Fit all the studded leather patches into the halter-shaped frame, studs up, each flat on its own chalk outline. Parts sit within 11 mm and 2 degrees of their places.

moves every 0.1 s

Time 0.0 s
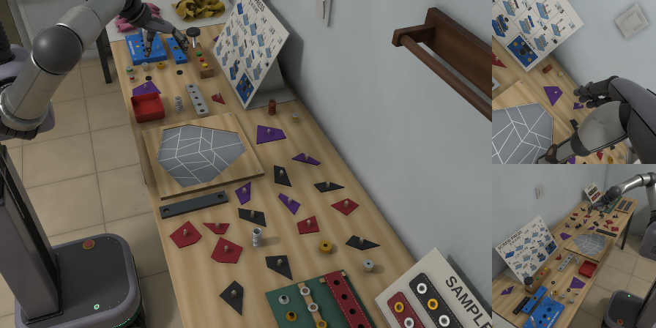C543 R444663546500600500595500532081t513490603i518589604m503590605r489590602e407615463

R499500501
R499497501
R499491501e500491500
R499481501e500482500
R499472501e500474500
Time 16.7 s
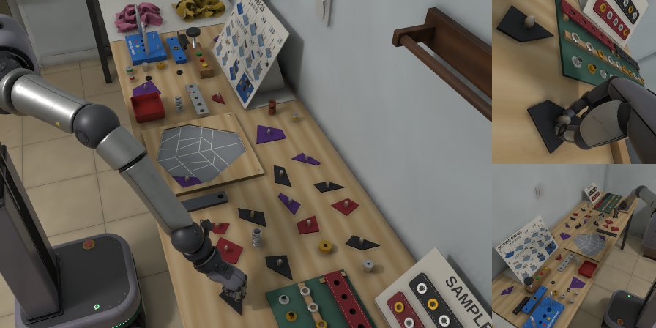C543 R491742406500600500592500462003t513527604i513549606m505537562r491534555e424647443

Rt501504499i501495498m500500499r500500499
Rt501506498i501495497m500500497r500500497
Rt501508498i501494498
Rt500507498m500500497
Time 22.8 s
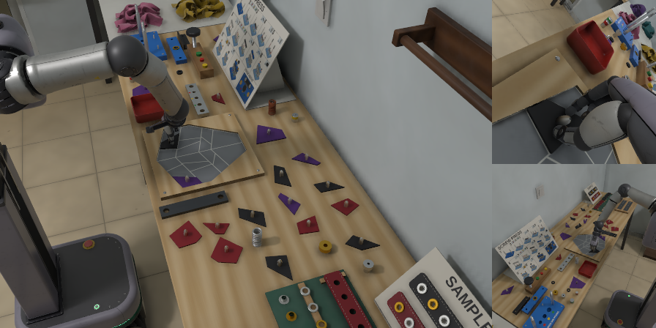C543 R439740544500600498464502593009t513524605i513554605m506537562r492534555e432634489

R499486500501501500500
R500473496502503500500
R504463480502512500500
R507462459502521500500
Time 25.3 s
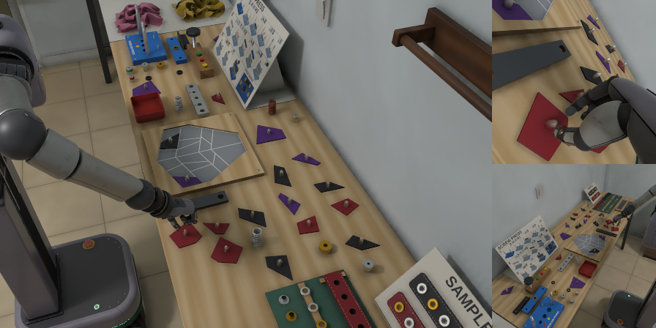C543 R458735452500600500586500551009t513524605i513555605m506537562r492534555e397633420

R500509501
R501517501
R500522501
R500519500
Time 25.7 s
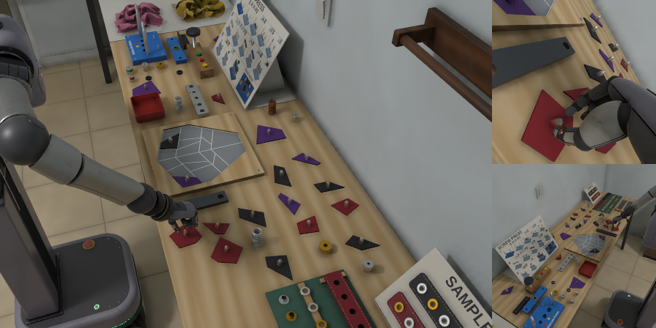C543 R459739452500600500586500551009t513524605i513555605m506537562r491534555e398636419

R500512501
hold
hold
Rt500505500i500495500
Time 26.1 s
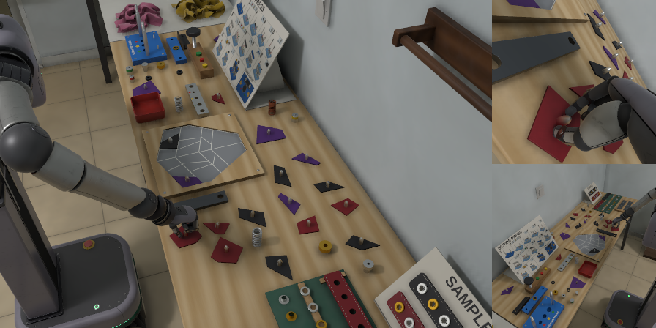C543 R459742452500600500586500551009t513524605i513555605m506537562r492534555e398640419

Rt500506500
Rt500506500i501494500
Rt500505500i501494500
Rt500503499i501496499
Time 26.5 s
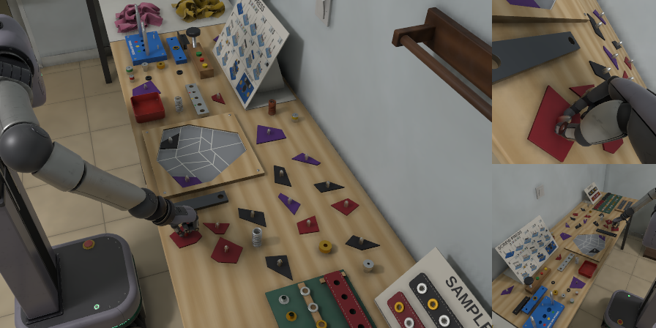C543 R459742452500600500586500551002t513529605i513550606m506537562r491534555e398640419

Rt501507497i501493497m500500498r500500498
R499500500m500500497
Rt501509498i501491498r500500497
Rm500500497
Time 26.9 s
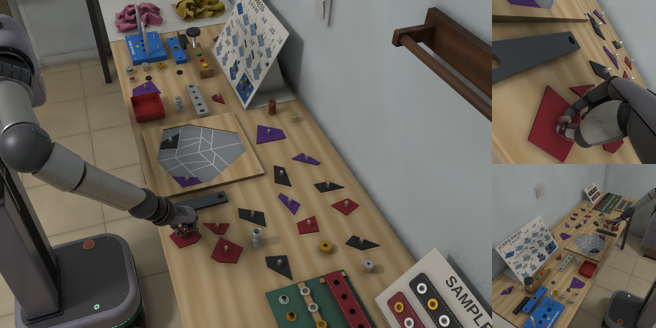C543 R459742452500600500586500551002t513529604i513549605m506537560r492534554e398640419

Rr500500498
hold
Rm500500497r500500498
hold
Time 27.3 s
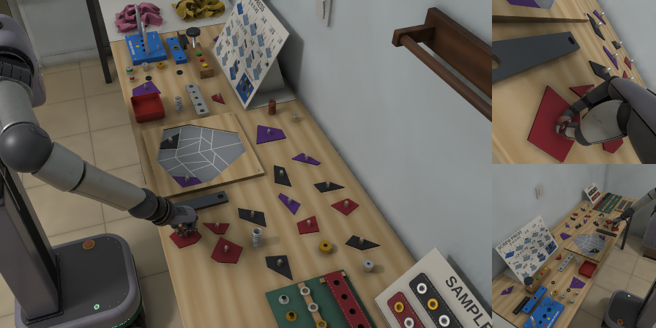C543 R459742452500600500586500551001t513529605i513549606m506537557r492534551e398640419

hold
Rr500501499
R500492501i501493497
R500480501t500507498
R500466509500495499500i501494498m500500501
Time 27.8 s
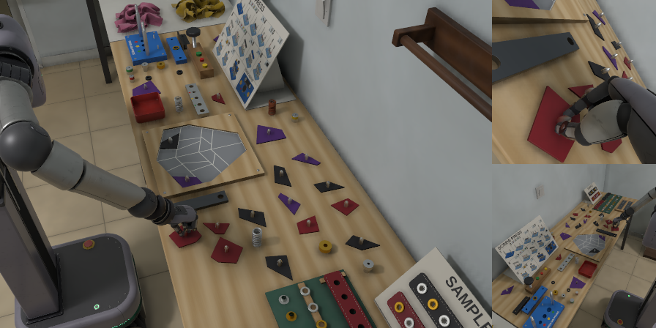C543 R459740452500600500586500551002t513529605i513549606m506537555r492535549e398638419

R498457523500486499500t501506498r500500501
R497460543500474500500
R496472563499465500500i501494498m500500501
R495486579499459501500r500500501
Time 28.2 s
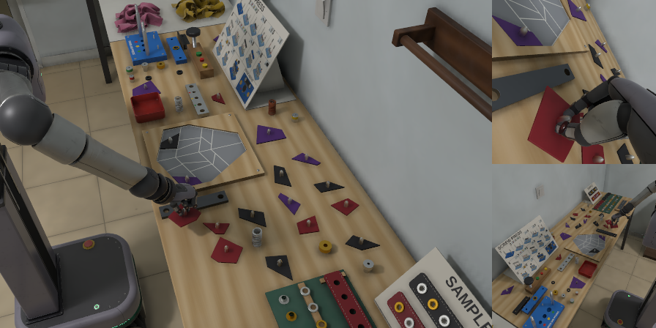C543 R458728462501600500573500568002t513529605i513549606m506537556r492535550e402626425

R495495588500456501500m500500501
R494499592501454501500t500505499m500500501e550496554
R494500593501454500500r500500501
R494500593501454500500
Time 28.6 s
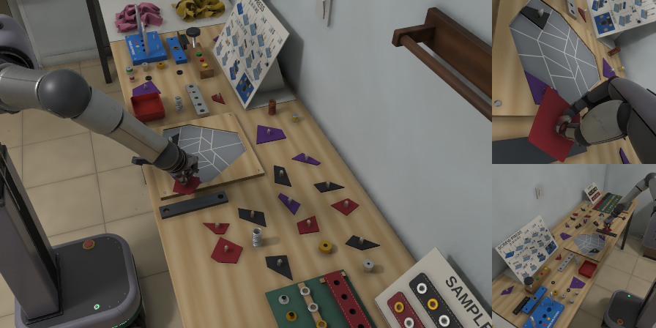C543 R457727489500600499534501594002t513529605i513549606m506537558r491535551e417623441

R493500593501454500500i501495499
R493500592501454500500
R493500592501454500500
R493500591500455500500e521516585
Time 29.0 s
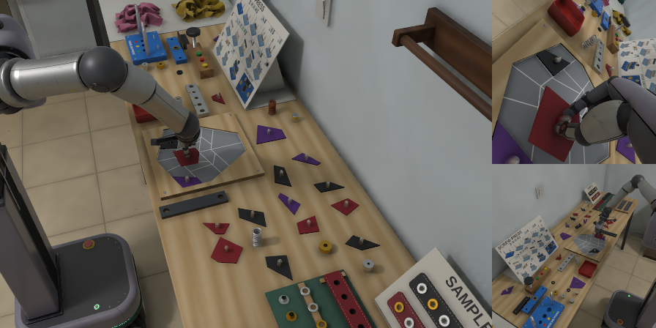C543 R456727517500600500485500599002t513529605i513550606m506537558r491535552e429625464

R493499589500456500500e513519586
R493499582500460500500
R493499572501465500500
R494499553501474500500
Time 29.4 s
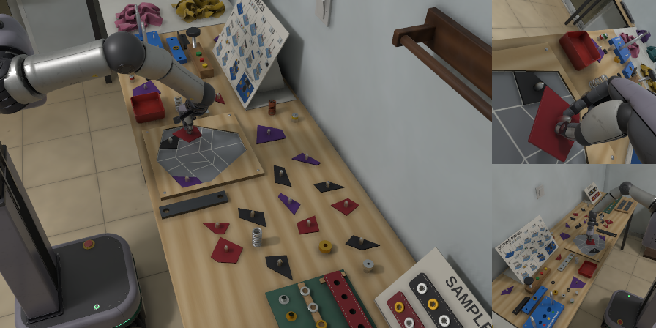C543 R454727543500600500443500582002t512529605i513550606m506537558r491535552e432631489

R496499532501484500500
hold
hold
hold
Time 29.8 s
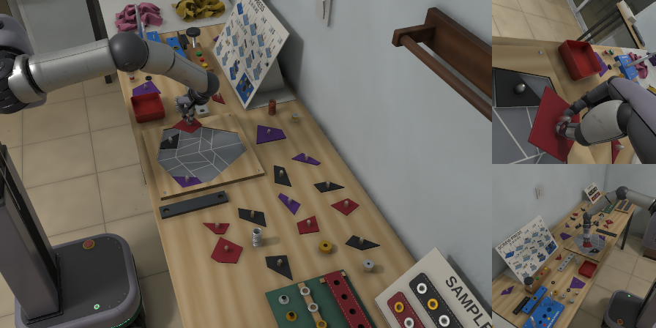C543 R453727551500600500432500574002t512529605i513550606m506537558r491535552e431635496

hold
Rt502505498m500500501
hold
hold
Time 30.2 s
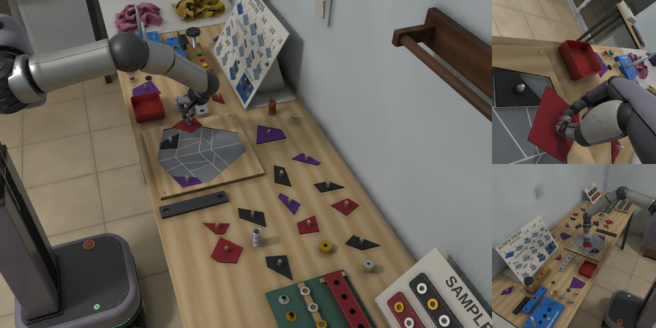C543 R453727551500600501432500573002t513529605i513550606m506537558r491535552e431635496

R499500499
hold
hold
hold
hold
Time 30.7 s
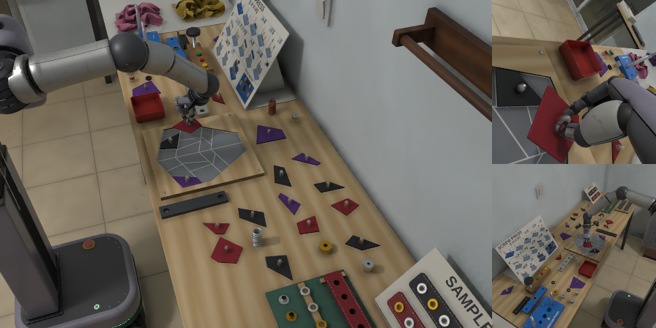C543 R453727551500600501432500574002t514529604i513550606m506537559r491535552e431636496

B500498503
B500490511
B501479524
B502468537
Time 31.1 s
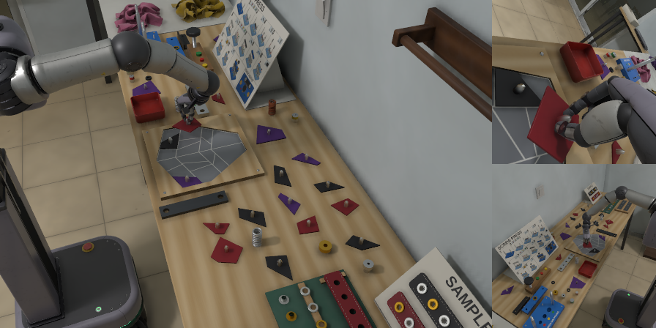C543 R453727552500600500429500570002t514529604i513550606m506537559r491535552e433636496

R500499497500500500500t500505499 B504458549
B505450559
B506443567
B506438573
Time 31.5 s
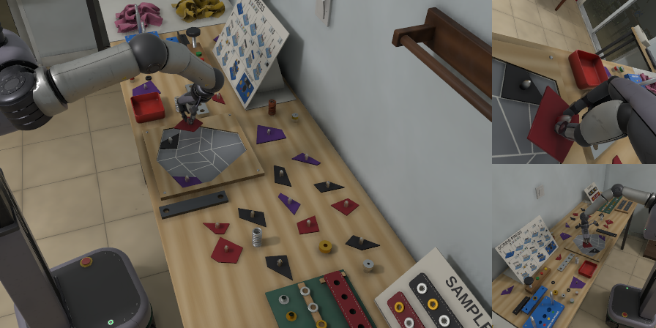C543 R454727552500600500418500557002t513529605i513550606m506537559r491535552e443635494

B507434578
B507433580
B507433579
R500500501 B507435576
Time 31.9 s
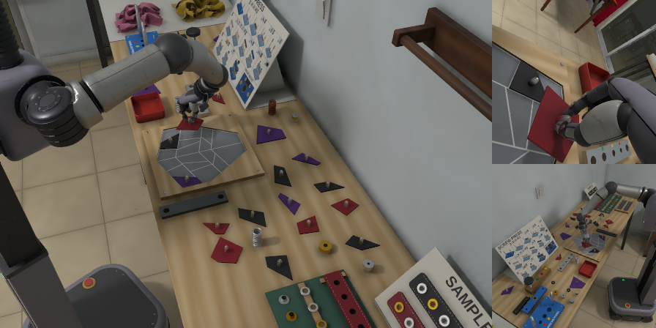C543 R454727553500600500407500536002t513529605i513550606m506537559r491535552e457635494

B506439572
B505446565
B504453556
B504462545
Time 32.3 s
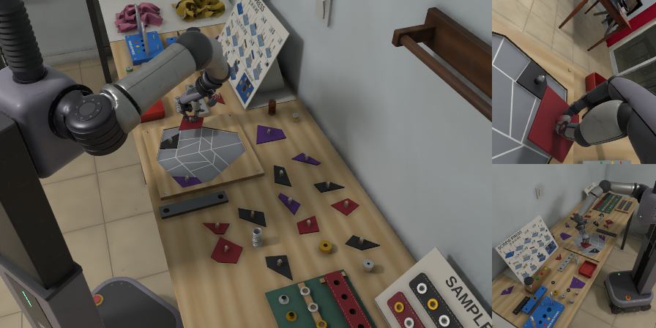C543 R455727554500600500402500519002t513529605i513550606m506537559r491535552e468635497

B502472534
B501483521
hold
hold
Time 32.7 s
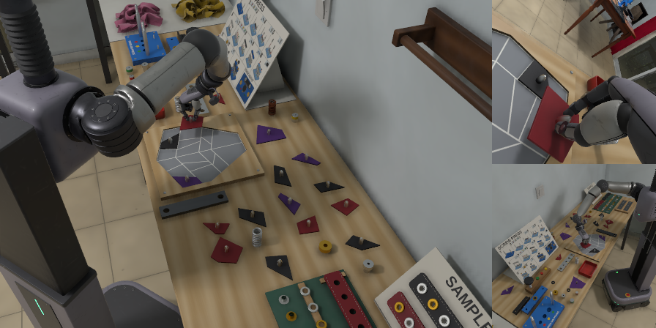C543 R455727554500600500401500514002t513529605i513550606m506537559r491535552e472635499

hold
hold
hold
hold
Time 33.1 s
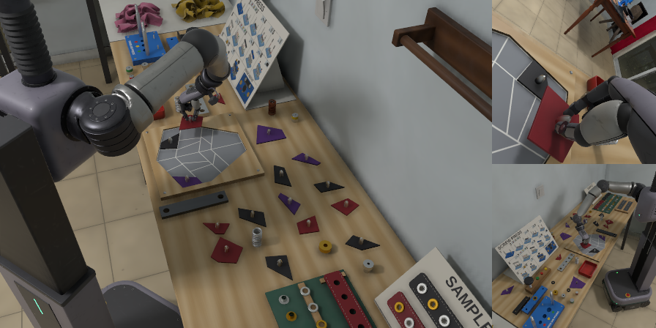C543 R455727555500600500401500514002t513529605i513550606m506537559r491535552e472635499

hold
hold
R496509503500499500500
R494518505
R494525505
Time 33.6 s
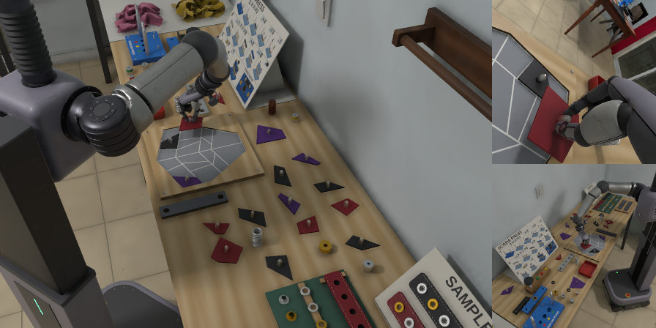C543 R454730555500600500401500513002t513529605i513550606m506537559r491535552e472638500

R496525503
R498518501
hold
hold
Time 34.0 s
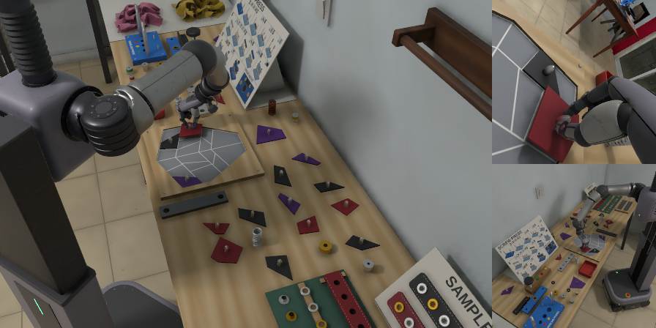C543 R454736556500600500401500513002t513529605i513550606m506537559r491535552e471644501

hold
hold
R499502500500499502500
R500504500500498504500
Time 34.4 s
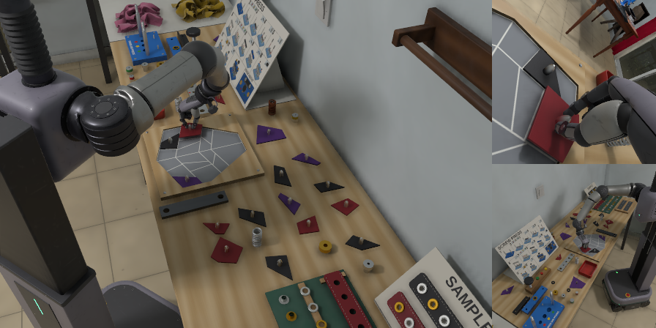C543 R453737556499600500401499513002t513529605i513550606m506537559r491535552e471644501

R500507500
R500508501501499503500
R498506502
R497504503
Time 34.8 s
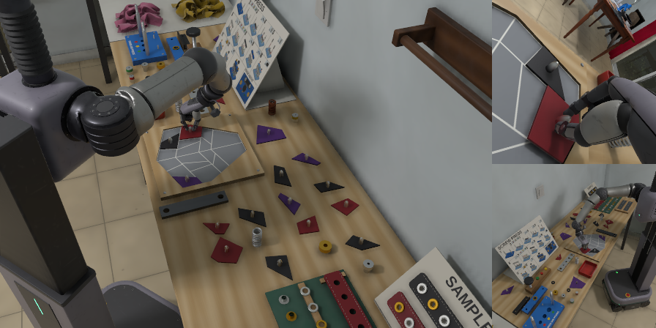C543 R453739557495600501401495511002t513529605i513550606m506537559r491535552e471648501

R497502503
R498502501t499504499
Rt500501500i500498500
Rt500499500i500501500
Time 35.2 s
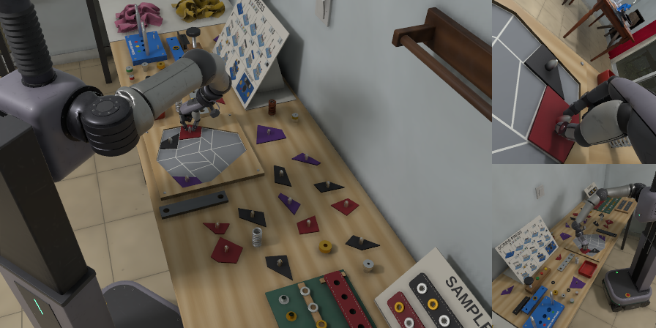C543 R453740557495600501401495511003t513528605i513550606m506537559r491535552e470650501

Rt501498500i500502500
R499500500t501497500i500504500
Rt500496500i499505500
Ri499504499m500500502r500499502
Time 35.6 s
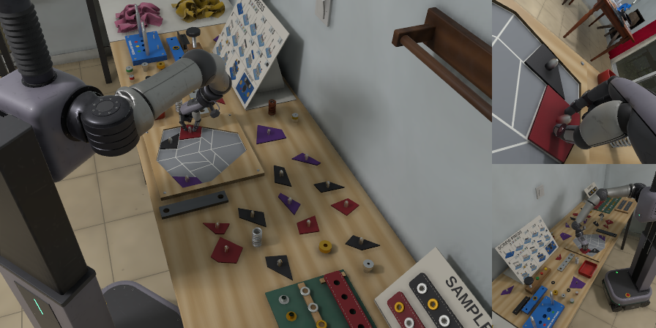C543 R453740557495600501401495511008t513525605i513554606m506537559r491535552e470650501

Rr500499503
Ri500500499m500500503
Rt499500500r500500502
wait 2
R499486499499501497500
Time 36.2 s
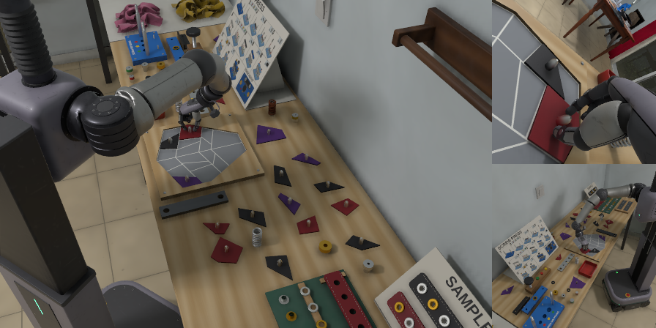C543 R453740557495600501401495511010t513524605i513555605m506537562r492534555e470650502

R502473496499504495500
R515463485499512495500
R529463470499522497500
R545472455499530499500
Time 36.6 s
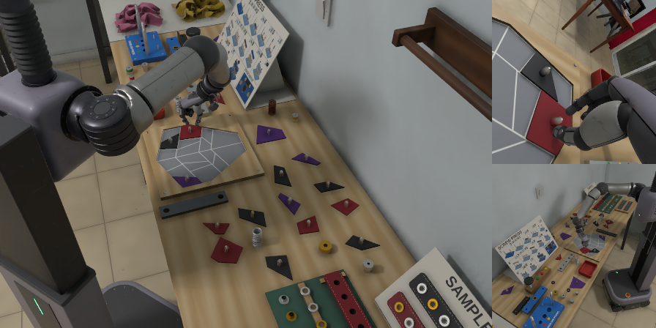C543 R457731554500600500402500521010t512524605i513555605m506537562r492534555e474638498

R554483445500535500500
R559492440500538501500e542472437
R561497438500538500500e538480433
R562499437500539500500e533487431
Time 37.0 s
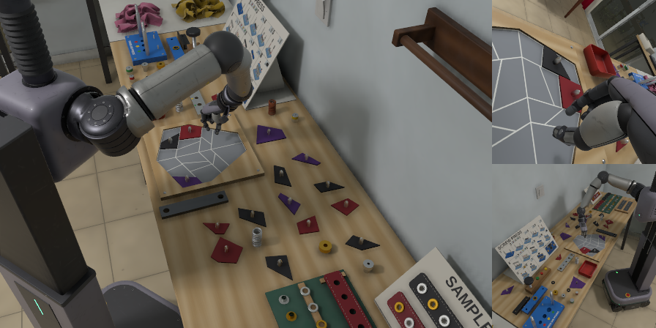C543 R475727537500600500418500557010t512524605i513555605m506537562r492534555e488627479

R562499437499538500500
R562499437500538500500
R562499438500538500500
R562500438500538500500
